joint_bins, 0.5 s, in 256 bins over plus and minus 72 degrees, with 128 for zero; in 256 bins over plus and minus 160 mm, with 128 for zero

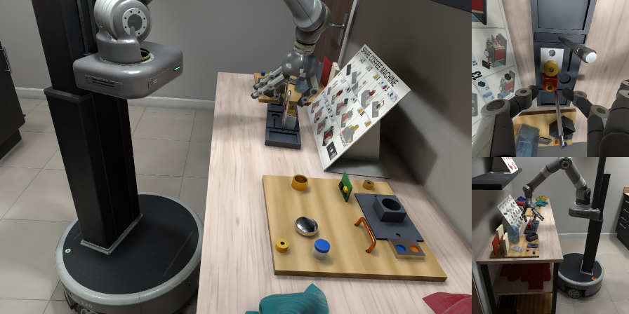R joints -62 41 -48 109 34 63 136, 508 263 896, -7 16 -98, -97 -23 3, 44, tips 0 -35 176, 30 125 157, 0 33 178, -30 123 159. Torso joints 746. Base. Camera 642 -781 1329, -24 80 -55, 94 34 8

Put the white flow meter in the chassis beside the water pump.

127 115 122 124 107 143 125 105 128 124 128 128 128 128 128 132 128 128 128 128 128 128 128 128
